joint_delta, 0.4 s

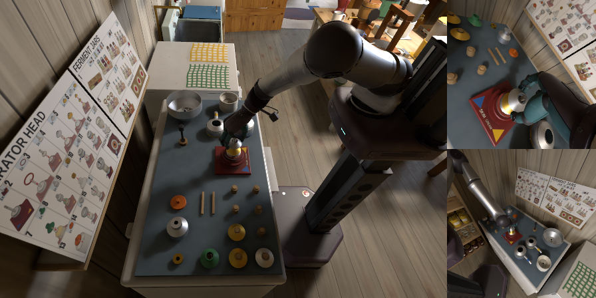R joints -30 65 -49 119 -55 -63 48, 486 -8 134, 1 0 -100, 87 48 1, 55, tips 15 11 125, 23 81 126, 7 81 125, -10 40 64, -21 39 58. Torso joints 883. Base. Camera 562 585 801, -4 -64 -77, -100 1 4

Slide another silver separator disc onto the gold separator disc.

R511546525483545492477498t500501500i500500500m500500500r500500500l500500500 B500500500
